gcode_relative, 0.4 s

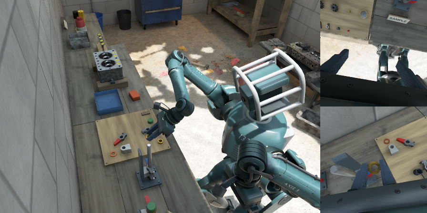R 463 -124 1011, 69 -13 -71, -19 -98 0, 27. L 329 332 1155, 0 0 -100, 0 -100 0, 110. Base. Camera 642 637 1844, -22 -73 -65, -96 29 0

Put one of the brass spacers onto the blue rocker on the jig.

T1 G91 G1 X-12.6 Y54.7 Z46.3 A-0.3 B0.1 C11.5 S15.7
